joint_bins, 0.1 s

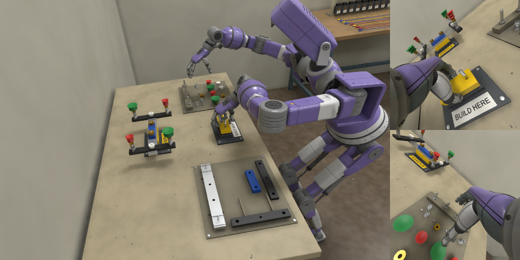R joints 102 75 -48 92 83 -75 3, 549 -420 151, 0 0 -100, 98 18 0, 96, tips 15 -12 123, 21 106 124, 4 106 125, -13 107 122. L joints 126 14 -95 110 55 -88 96, 498 -63 54, 0 0 -100, -100 2 0, 42, tips 15 -19 124, 24 -76 125, 6 -76 126, -10 -43 56. Torso joints 347. Base. Camera 706 982 825, -5 -80 -60, -99 13 -9

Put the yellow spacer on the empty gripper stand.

128 128 128 128 128 128 128 255 128 128 128 128 128 128 128 128 128 128 128 128 127 128 127 129 127 128 129 72 128 128 128 128 128 128 128 128 128 128 128 128 128 128 128 128
